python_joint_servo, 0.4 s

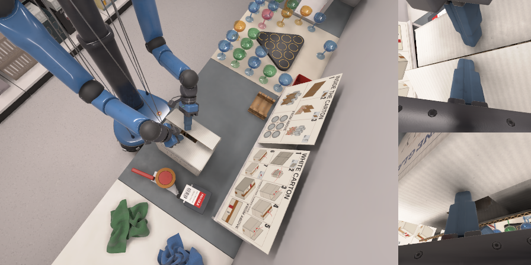R joints -19 26 80 23 -88 -59, 589 53 252, 15 46 -88, -98 18 -7, 0. L joints -3 4 109 23 -77 87, 573 109 279, 56 -40 -73, -79 0 -61, 0. Torso joints 822. Base. Camera 814 -76 1105, -22 24 -94, 58 81 7
right.servo_j([-0.336, 0.448, 1.402, 0.397, -1.535, -1.022])
right.gripper.move(0.000)
left.servo_j([-0.047, 0.078, 1.908, 0.395, -1.338, 1.511])
left.gripper.move(0.000)
torso.move(0.822)
base.move(0.000, 0.000, 0.000)

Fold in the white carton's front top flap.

right.servo_j([-0.284, 0.470, 1.380, 0.513, -1.580, -1.022])
left.servo_j([-0.061, 0.075, 1.867, 0.396, -1.293, 1.505])
